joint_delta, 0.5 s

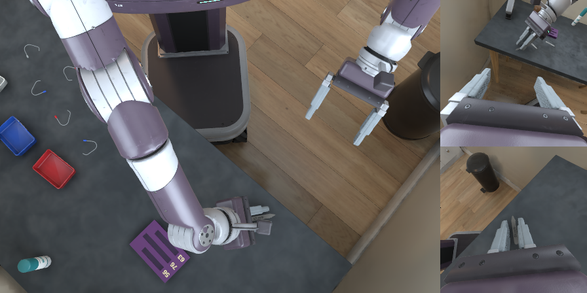R joints -22 81 20 30 52 51 71, 538 153 18, -8 63 -77, 99 12 -1, 21. L joints 51 18 55 103 92 50 6, 372 298 133, 64 -43 -63, -55 -83 1, 94. Torso joints 716. Camera 553 65 882, -20 1 -98, 7 100 0

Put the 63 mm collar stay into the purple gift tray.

R500497503502500497498491
